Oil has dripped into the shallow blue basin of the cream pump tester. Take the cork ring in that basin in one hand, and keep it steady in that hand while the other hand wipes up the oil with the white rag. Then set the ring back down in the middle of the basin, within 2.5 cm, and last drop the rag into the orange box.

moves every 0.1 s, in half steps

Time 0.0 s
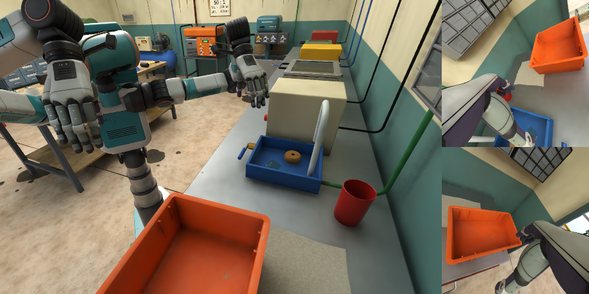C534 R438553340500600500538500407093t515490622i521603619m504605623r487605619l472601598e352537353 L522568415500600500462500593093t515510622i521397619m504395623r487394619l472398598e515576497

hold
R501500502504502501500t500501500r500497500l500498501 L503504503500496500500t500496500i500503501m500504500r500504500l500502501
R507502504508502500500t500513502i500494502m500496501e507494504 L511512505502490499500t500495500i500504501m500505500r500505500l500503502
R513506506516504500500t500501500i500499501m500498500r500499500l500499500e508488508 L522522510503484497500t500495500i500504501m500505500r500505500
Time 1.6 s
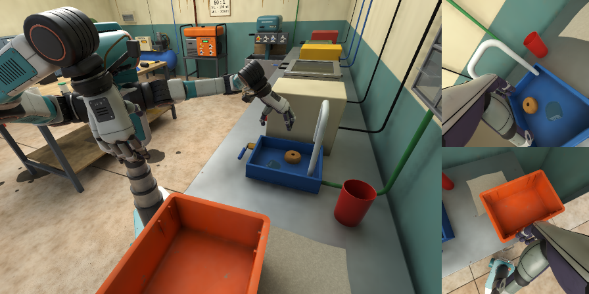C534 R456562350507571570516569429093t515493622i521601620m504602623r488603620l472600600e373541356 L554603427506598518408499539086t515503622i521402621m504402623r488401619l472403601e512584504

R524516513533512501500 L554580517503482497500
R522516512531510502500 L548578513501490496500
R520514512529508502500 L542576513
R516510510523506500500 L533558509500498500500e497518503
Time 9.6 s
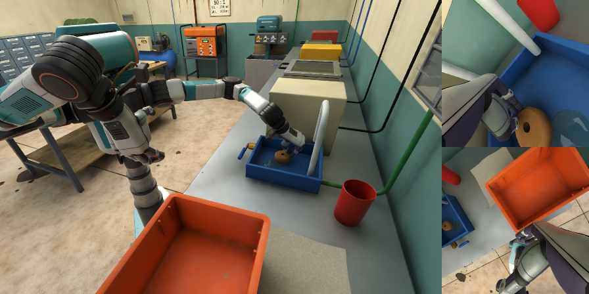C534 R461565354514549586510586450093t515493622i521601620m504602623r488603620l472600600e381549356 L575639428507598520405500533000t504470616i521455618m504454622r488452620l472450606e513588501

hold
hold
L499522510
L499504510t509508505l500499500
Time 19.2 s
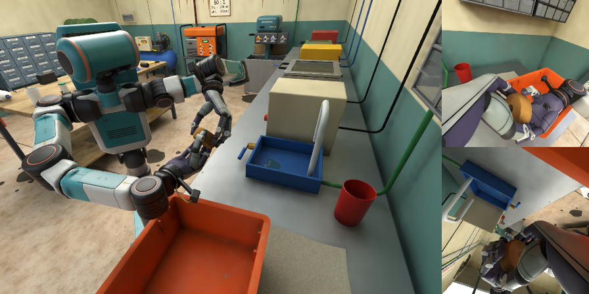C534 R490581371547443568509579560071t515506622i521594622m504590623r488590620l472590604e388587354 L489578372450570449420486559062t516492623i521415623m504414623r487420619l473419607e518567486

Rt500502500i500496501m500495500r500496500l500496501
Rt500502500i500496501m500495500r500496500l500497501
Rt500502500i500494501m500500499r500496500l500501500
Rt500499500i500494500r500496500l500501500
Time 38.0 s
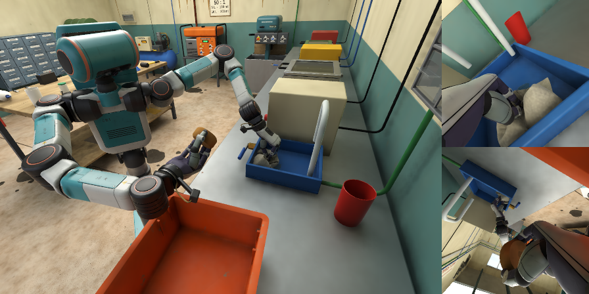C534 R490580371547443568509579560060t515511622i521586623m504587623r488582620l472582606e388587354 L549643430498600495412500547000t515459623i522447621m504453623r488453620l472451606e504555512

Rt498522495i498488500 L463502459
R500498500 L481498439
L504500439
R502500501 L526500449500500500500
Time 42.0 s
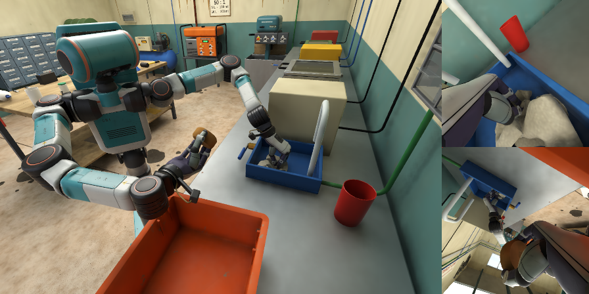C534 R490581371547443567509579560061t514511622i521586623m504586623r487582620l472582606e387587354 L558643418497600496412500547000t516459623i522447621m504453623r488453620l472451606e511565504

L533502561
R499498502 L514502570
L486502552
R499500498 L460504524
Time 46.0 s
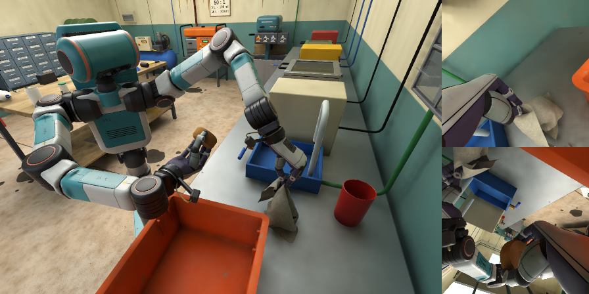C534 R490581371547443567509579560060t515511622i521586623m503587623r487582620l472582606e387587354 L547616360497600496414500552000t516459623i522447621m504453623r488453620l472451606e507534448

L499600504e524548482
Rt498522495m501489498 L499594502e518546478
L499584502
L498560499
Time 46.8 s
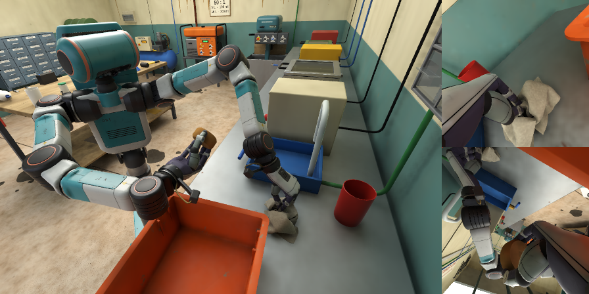C534 R490581371547443567509579561060t514511622i521586623m503587623r487582620l472582606e387587354 L547640360497600496414500552000t516459623i522447621m504453623r488453620l472451606e512546442

L499496502
R499498502 Lt508454467r500499500
Lt505466479i498517493m501504497r499494501l499495501
L499500502t501493495i500498500m500488501r499484501l498486502
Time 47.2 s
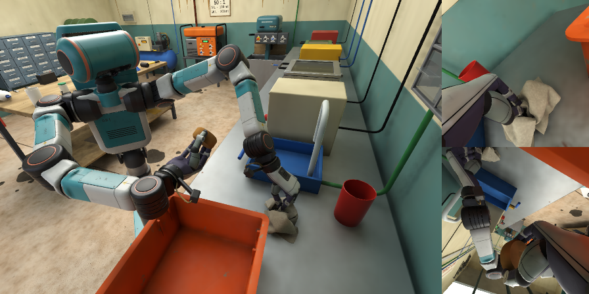C534 R490581371547443567509579561060t514511622i521586623m503587623r487582620l472582606e388587354 L547639360497600496414500551000t515459623i521447621m504452623r487450620l472448606e512546442

L498500499t500514499i500486502m500483500r500481500l500482502
Lt500518499i500485502m500481500l500485501
L500498500t500520500i499483501m501486499l500490500
Lt499509500i499492500r500495499l501494500
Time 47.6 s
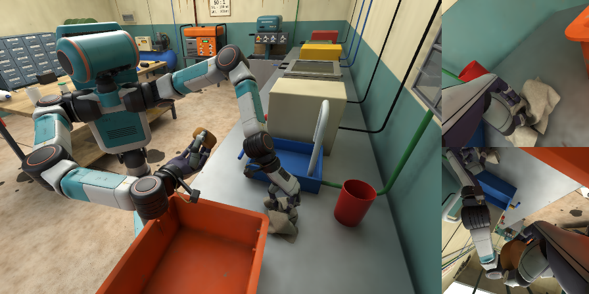C534 R490580371547443567509579561060t514511622i521586623m503587623r487582620l472582606e387587354 L547639360497600496414500552030t515475621i521430623m504431623r488433620l471430608e512546442

Lt500502500i500498500m500497500
L500496500i500501500m500499500r500497500
L500480500t500503500i500497500m500496500r500495500l501496499
L499460502t500507500i500493500m500493500r500492500l500493499
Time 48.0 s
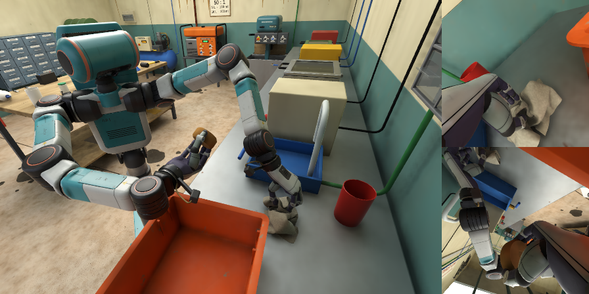C534 R490581371547443567509579561060t514511622i521586623m503587623r487582620l472582606e387587354 L548637360497600496414500552034t515477622i521428623m504428623r488427620l472426608e511545442

L497438503t500510500i500490500m500490500r500489500l500491498
L495418505499500502500t500511500i500489500m500489500r500489500l500491498
L491404512497500505500t500512500i500489500m500489500r500489500l500491498
R499498502 L483400516492500506500t500512500i500489499m500489500r500489500l500491497
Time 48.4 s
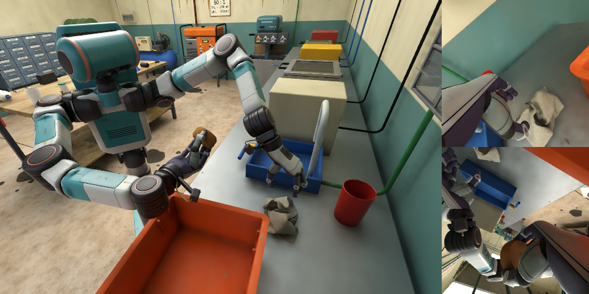C534 R490580372547443568509579561060t514511622i521586623m503587623r487582620l472582606e388587354 L546618362495600493414499551061t515491622i521414623m504414623r487414620l472414605e510538450

R501500498t500521496i498488501m501489499 L472404517489500509500t500512500i500489498m500489500r500489500l500491497
L465408524489502511500t500511500i500490498m500489500r500491500l500492497
L456412532486502515500t500510500i500491498m500490500r500490500l500492496
R498498501 L450418538483502518500m500493500l500493497e500502585
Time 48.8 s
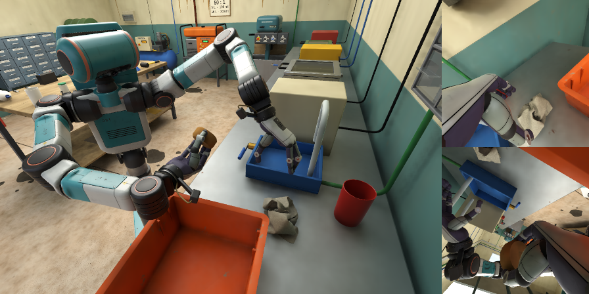C534 R490581371547443567509579561061t514510622i521586623m503586623r487582620l472582606e388587354 L537598367486597483415497552087t515504622i521402621m504401623r487401620l472404601e510535467

L445426543480502521500
L440432546479502523500
R501500502 L439434548479502523500
L440434546477502523500
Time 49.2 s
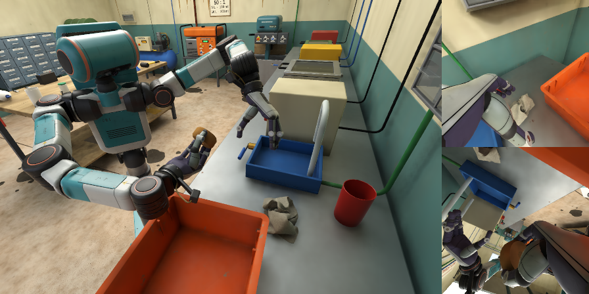C534 R490581371547443567509579561061t514510622i521585623m504586623r487582620l472582606e388587354 L524582376470590467417492555091t515506622i521400620m504399623r487398620l472401600e511542486

L438436545477502523500
L438438545479502523500
L445452535482502520500e515586523
L453466522488502515500e518582501
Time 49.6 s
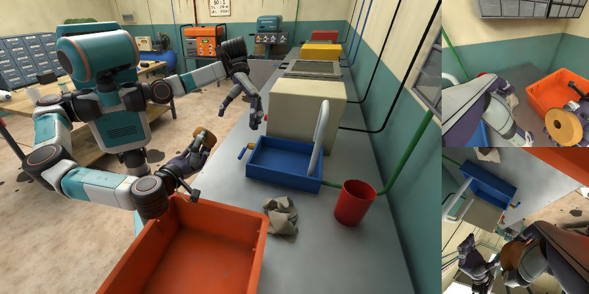C534 R490581371547443567509579560061t514510622i521585623m504586623r487582620l472582606e388587354 L511570384456578455419488558091t515506622i521400620m504399623r487398620l472401600e513560497

L457472515488502513500e507546506
L451486503489500511500
L444504485492500508500e512532478
L450522470497500505500e529582438
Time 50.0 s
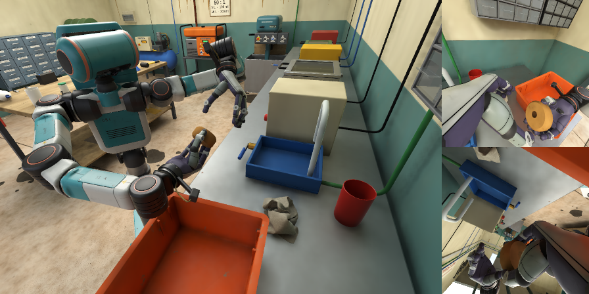C534 R490580371547443567509579560061t514510622i521585623m503586623r487582620l472582606e388587354 L499568383451571450420487559091t515506622i521400620m504399623r487398620l472401600e515568496

L462532463499500504500e531594415
L465532461e520574418
R498498501 L462528463e513556431
Rt501523495i499489500 L469526469
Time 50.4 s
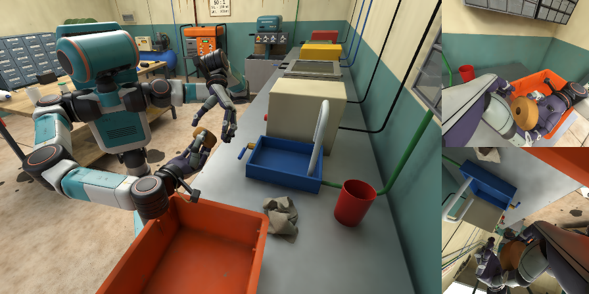C534 R490581371547443567509579561061t514510622i521585623m504586623r487582620l472582606e388587354 L491575374450570449420486559091t515506622i521400620m504399623r487398620l472401600e520585478

R498498499 L478522475
L485512486
hold
hold
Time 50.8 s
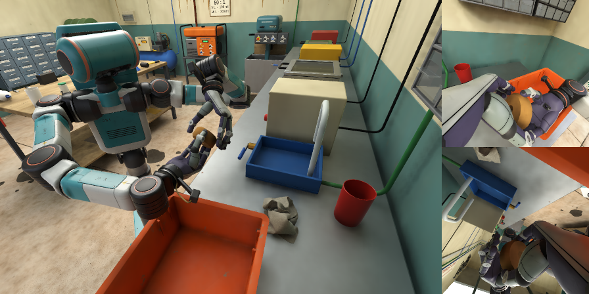C534 R490580371547443567509579561061t514510622i521585623m504586623r487582620l472582606e388587354 L489578372450570450420486559091t515506622i521400620m504399623r487398620l472401600e520589473

hold
hold
Lt500497500i500502501m500502500r500502500l500502501
Lt500494500i500504501m500505500r500504500l500503502
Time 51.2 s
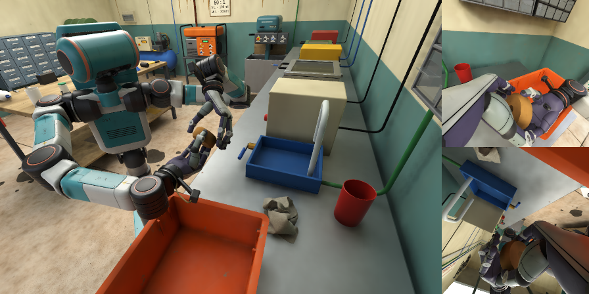C534 R490580371547443567509579561061t514510622i521585623m504586623r487582620l472582606e388587354 L489578372450570450420486559089t515504622i521401621m504400623r487400620l472402600e520589473

Li500504501
Lt500495500i500504501m500505500r500504500l500502501
Lt500495500i500502500m500505500r500504500l500503502
Lt500495500i500501500m500505500r500504500l500504502
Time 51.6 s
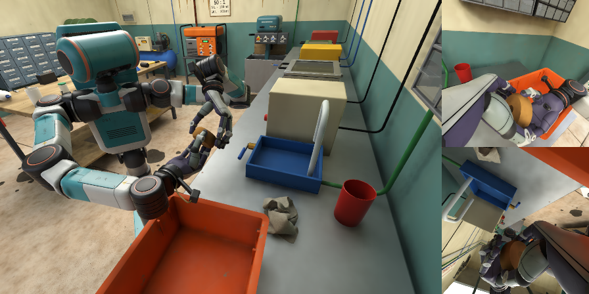C534 R490580371547443567509579561061t514510622i521585623m504586623r487582620l472582606e388587354 L489578372450570450420486559077t515498622i521406621m504406623r488405620l472405602e520589473

Li500502501m500505500r500504500
Lt500496500i500505501m500505500r500504500l500504502
Lt500502500i500509501m500505500r500504500l500504502
Li500510501m500505500r500504500l500504501
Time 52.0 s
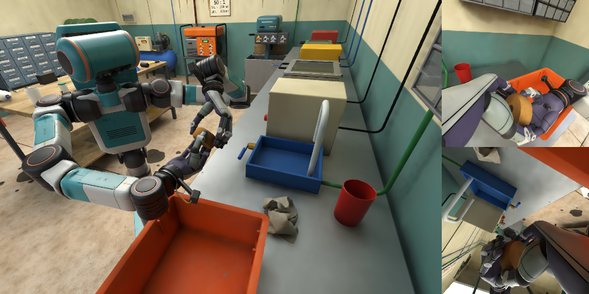C534 R490581371547443567509579561061t515510622i521585623m504586623r487581620l472582606e388587354 L489578372450571450420486559069t516496622i521412623m504412623r488410620l472411604e520589473

Li500509500m500505500r500504500l500504501
Li500508500m500505500r500504500l500503501
R500500500 L498500499i500501500m500505500r500504500l500499500
R499500496 L499500498t499499500i500502500m500501500r500504500l500499500
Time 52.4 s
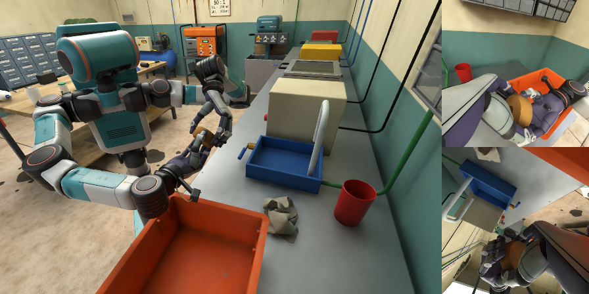C534 R490580372547443567509579561061t514510622i521585623m503586623r487582620l472582606e387587354 L489578372450570450420486559066t515498622i521417623m504416623r488414620l472413605e520589473

Lt500489500i500507500m500502499r500507500l500503501
Lt500481500i500512500m500505499r500508500l500507502
Lt501477498i500515499m500507499l500508502
Lm500508499
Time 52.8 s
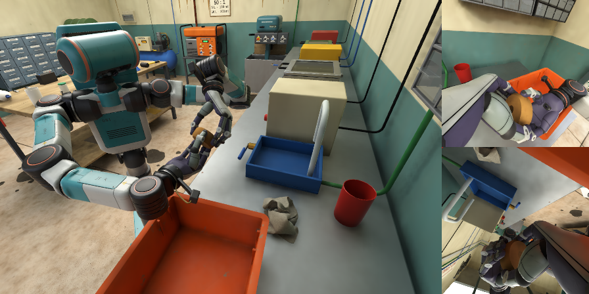C534 R490580371547443567509579560061t514510622i521585623m503586623r487582620l472582606e388587354 L489578372450570450421486559062t515494623i521418623m504416623r488422620l472419607e520589473

Lt501476497i499519499m500511499r500504500l500506501
Lr500504499
Li499519498r500504499
hold
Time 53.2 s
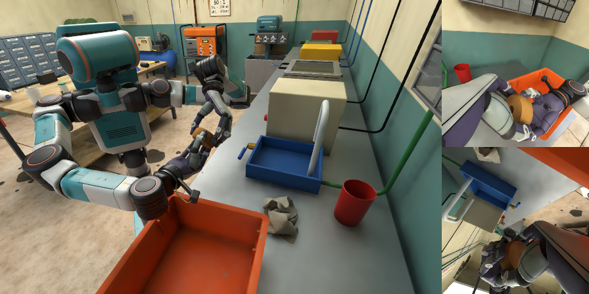C534 R490581371547443567509579561061t514510622i521585623m503586623r487582620l472582606e388587354 L489578372450570450421486559061t515494623i521419623m504417623r487423619l472424607e520589473

hold
L499500504
hold
L499500504
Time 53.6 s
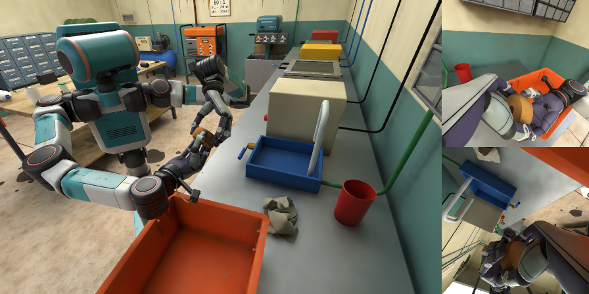C534 R490581371547443568509579561061t514510622i521586623m503586623r487582620l472582606e388587354 L489578372450570450421486559061t516494623i521418623m504417623r487423619l472424607e520589473

hold
hold
Rt500520496i499490500m501491499r501497500
Rt500509499i499496500m501496500r500499500 Lt499476495
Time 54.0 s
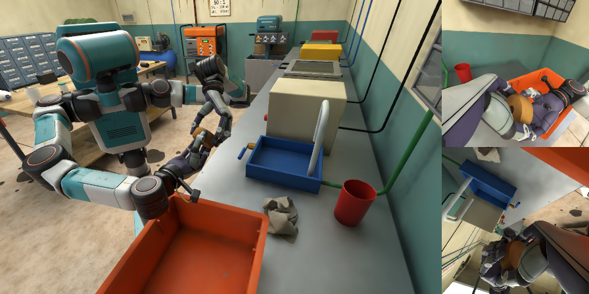C534 R490581371547443568509579561061t514510622i521586623m503586623r487582620l472582606e388587354 L489578372450570450421486559061t516494623i521418623m504417623r487423619l472424607e520589474

Rt500499500i500501500m500501500r500501500
Rl500501500
Rt500499500r500501500
Rt500499500i500499500m500501500r500501500l500502500
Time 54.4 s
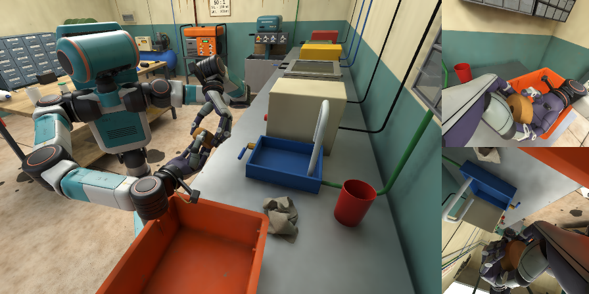C534 R490581371547443567509579561065t515509622i521588623m503588623r487583620l472583606e387587354 L489578372450570450421486559061t516493623i521418623m504416623r487423619l472424607e520589474

Rt500498500i500501500m500502500r500502500l500503499
R500500500t500493499i500505499m500506500r500507500l501505499 L500500500
Rt500490499i500511497m500508500r501513500l501506498 Lt498477495r501502500
Rt500489499i500514496m500510500l500508497
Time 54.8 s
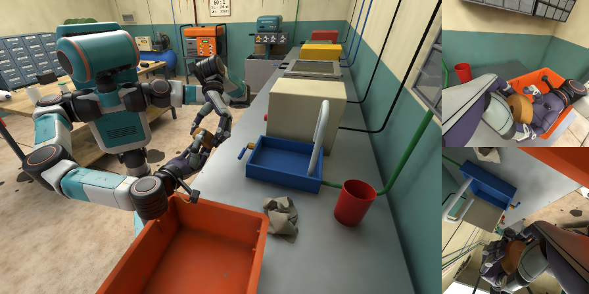C534 R490581371547443567509579561080t514501622i521596621m503595623r487593620l473589604e387587354 L489578372450571450420486559061t516493623i521418623m504416623r487423619l472424607e520589474

R501498502t500491500i500510497m501508500r501509500l500508497
Ri500504499r500507499l500508497
Rl500507497
R496500501i500498501
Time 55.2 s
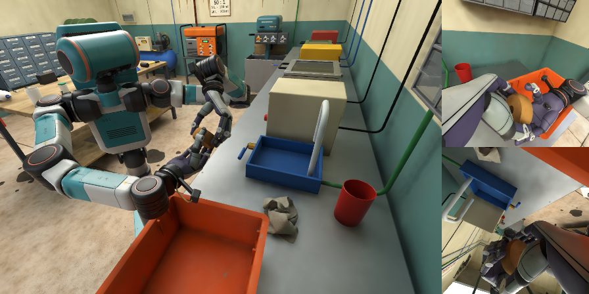C534 R490580371547443568509579561093t514494622i521602619m504601623r487601619l472598600e388587354 L489578372450570450420486559061t515493623i521418623m504416623r488423620l472424607e520589474

Rr500501500
R498500499
hold
hold
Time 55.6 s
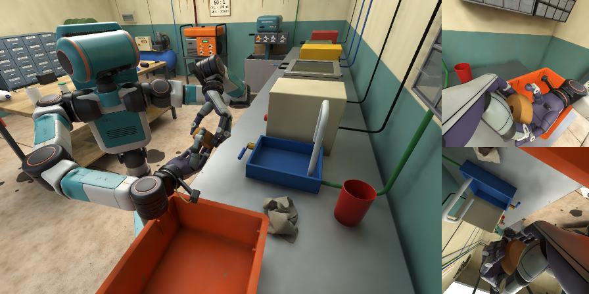C534 R490581371547443567509579561092t514494622i521601620m504601623r487602619l472599600e387587354 L489578372450570450420486559061t515493623i521418623m504416623r488423620l472424607e520589473

L508492508
L519482522
R499498502 L532472536501500498500
L542470544505500497500
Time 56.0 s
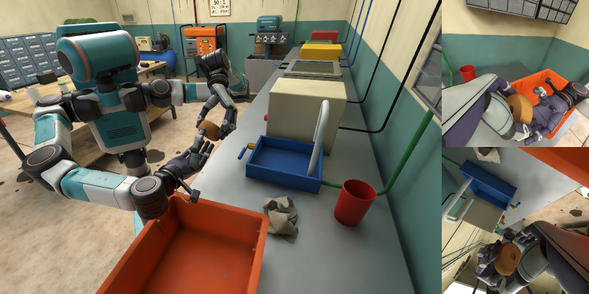C534 R490581371547443567509579561092t514494622i521601620m504601623r487602619l472599600e387587354 L494574377451571450420486559061t515493623i521418623m504416623r488423620l472424607e520584480

L553480548510498492500
L564494548518494488500
L567512545523494483500t497477495
L564530540526494480500
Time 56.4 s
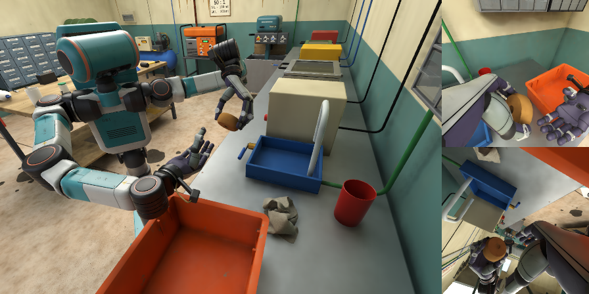C534 R490581371547443567509579561092t514494622i521601620m504601623r487602619l472599600e387587354 L509575388460582459417486554061t515493623i521418623m504416623r488422620l472424607e516572493

R487500501 L563538536529492479500e497492510
R472498503 L561538533530490479500e505516491
R454500502 L562540531530492479500e505512489
R437500502 L561540533530492479500e505510491
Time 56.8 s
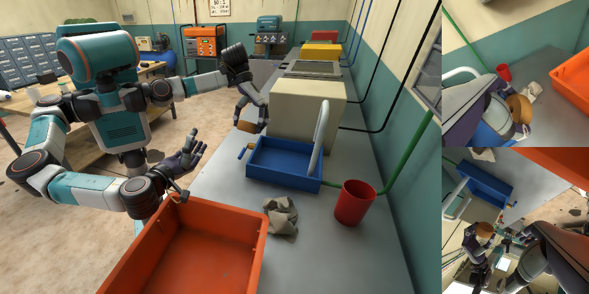C534 R482581371547443567509579561092t514494622i521601620m504601623r487602619l472599600e380588350 L523584395476594478412488546061t514493623i521418623m504416623r488422620l472424607e516571494

R428498505 L559538535529492479500t500478495e505512491
R426496507 L559538535529492479500
R427500503 L562544531530492479500
R425500500 L562546529530492479500
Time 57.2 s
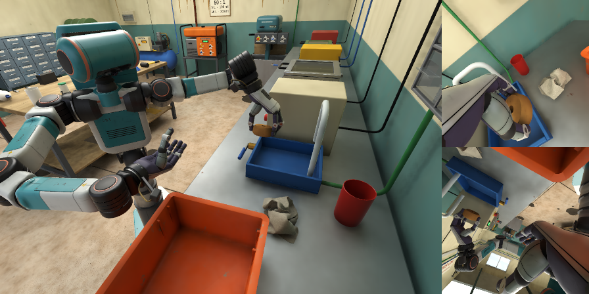C534 R466581373547443567509579561092t514494622i521601620m504601623r487602619l472599600e362590345 L538594404492600498408493538061t514493623i521418623m504416623r488422620l472424607e517573492

R427500503e425500488 L561554533528492481500
R427498503 L562564540526492480500
R428498505 L557572542521494483500
R432498506 L549580542516496488500
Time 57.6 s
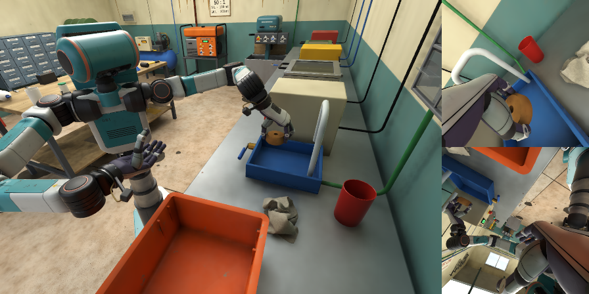C534 R450580373547443567509579561092t514494622i521601620m504601623r487602619l472599600e346590343 L551609413504599516406498533061t514493623i521418623m504416623r488422620l472424607e516569495

R445500504 L541586540510498492500
R462500502 L531592537505498495500
R479500502 L525592536
L520590532
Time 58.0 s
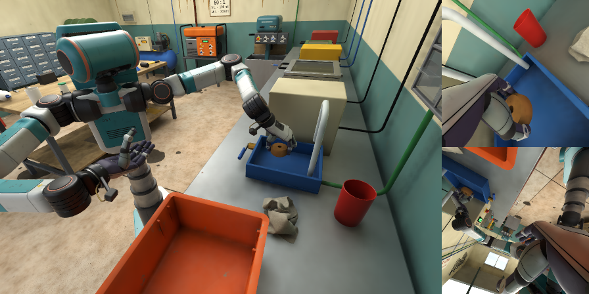C534 R443581374547443567509579561092t514494622i521601620m504601623r487602619l472599600e337591343 L558629421507598520405500532061t514493623i521418623m504416623r488422620l472424607e513562498

L515576523
L507562512
L503544505
R498498499 L501530502t500481497i500517499m500510499r500503500
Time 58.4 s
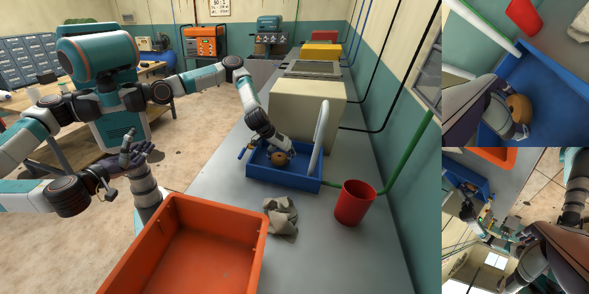C534 R443581374547443567509579561092t514494622i521601620m504601623r487602619l472599600e337591343 L560642423507598520405500532061t514493623i521418623m504416623r488422620l472424607e514564497

L499518502t500491499i500508500m500504500r500501500
Lt499500500i500499500m500499500r500499500
Lt500501500l500499500
Lr500499500
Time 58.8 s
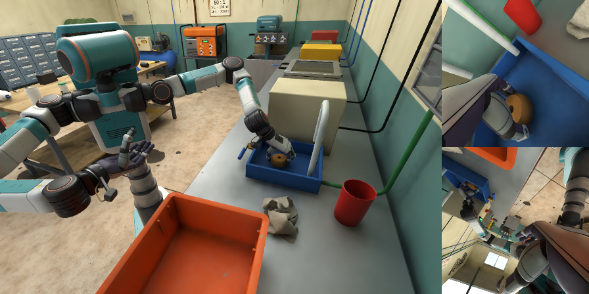C534 R443580374547443567509579560092t514494622i521601620m504601623r487602619l472599600e337591343 L560643423507598520405500532065t515495623i521416623m504414623r487421620l472424607e514565497

Lt500501500i499500500m500499500r500499500l500498500
Lt500502500i500499500m500498500r500498500l500497500
Lt500505499i500494500m500494500r500494500l500494499
Lt500505499i500490499m500492500r500487500l501491498
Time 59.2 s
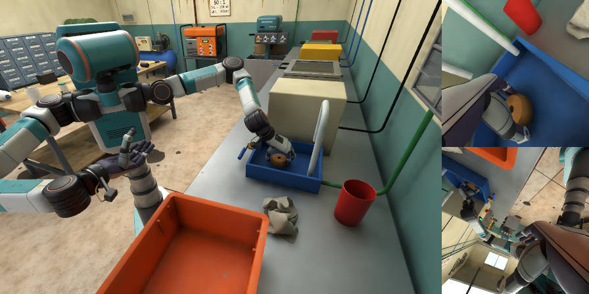C534 R443580374547443567509579561092t514494622i521601620m504601623r487602619l472599600e337591343 L560643423507598520405500532072t515499623i521412623m504410623r487417620l472419607e514565497

Lt500505499i500490499m500490500r500486500l501489497
Lt500504499i500492498m500492499r500488500l500487495
Li500496499m500496499r500492500l500491497
Ll499493497
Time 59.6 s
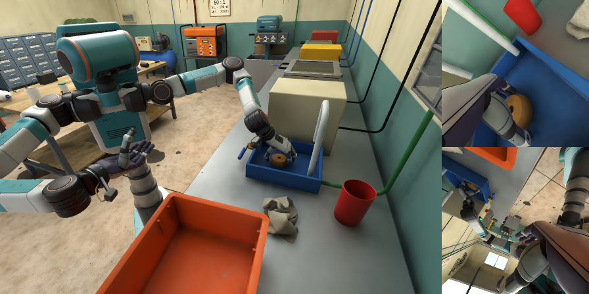C534 R443580374547443567509579561092t514494622i521601620m504601623r487602619l472599600e337591343 L560643423507598520405500532086t515503622i521403621m504402623r487402620l472406602e514565497

hold
hold
hold
hold
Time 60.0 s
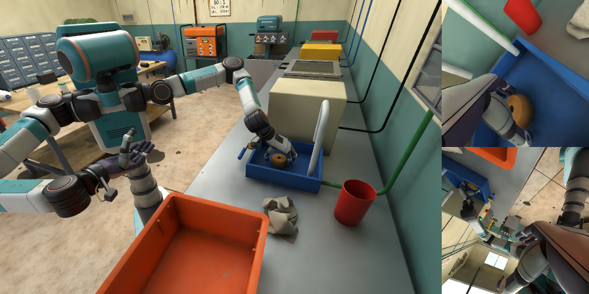C534 R443580374547443567509579561092t514494622i521601620m504601623r487602619l472599600e337591343 L560643423507598520405500532086t515503622i521403621m504402623r487401620l472403601e514565497

L501498498
L501498496
hold
hold
